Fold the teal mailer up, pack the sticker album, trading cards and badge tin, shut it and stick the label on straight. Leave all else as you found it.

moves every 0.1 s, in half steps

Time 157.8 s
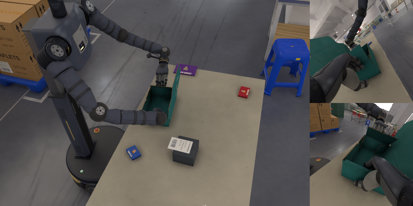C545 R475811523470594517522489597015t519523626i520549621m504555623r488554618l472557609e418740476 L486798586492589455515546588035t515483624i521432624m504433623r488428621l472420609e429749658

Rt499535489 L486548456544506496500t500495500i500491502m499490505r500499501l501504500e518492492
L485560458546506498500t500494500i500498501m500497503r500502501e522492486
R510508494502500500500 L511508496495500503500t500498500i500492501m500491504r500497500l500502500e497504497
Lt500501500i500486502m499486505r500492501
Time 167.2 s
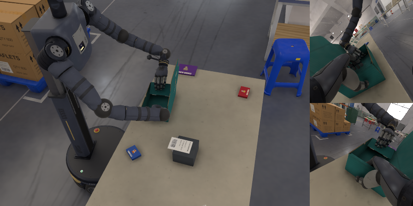C545 R474811529470594514502486599003t520537624i521556624m504554623r488561619l472555609e423739483 L485800584491590457521544588050t515486624i521421625m504421626r488420622l472418609e430749656

hold
hold
hold
L505514497515500497500t500499500r500505500l500505500
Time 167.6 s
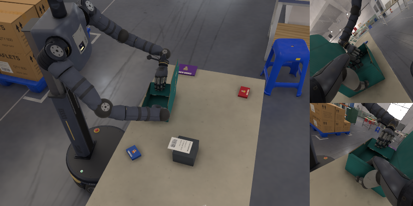C545 R474811529470594514502486599003t520537624i521556624m504554623r488561619l472555609e423739483 L485801584491591460520541589050t515486624i521421625m504420625r488420622l472418609e430749656

L505522497530500493500t501492499i500504500m500501500e514488511
L507526497537502492500
L508526502536500494500t500493499i500504500m500502500l500502500
L511522507534500494500t500496500i500504500m500503500l500503500
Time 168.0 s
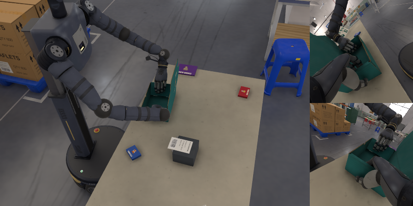C545 R474811529470594514502486599003t520537624i521556624m504554623r488561619l472555609e423739483 L485806585497599486523514596041t516478623i521423625m504422625r488424622l472423609e433746657

L512516511530500495500t500497500i500504500l500503500
L512512509519500496500t500497500i500505500m500503500r500501500l500503500
Lt500497499m500503500r500501500l500503500
L507506504502500500500t500496499i500505499m500503500r500502500l500503500
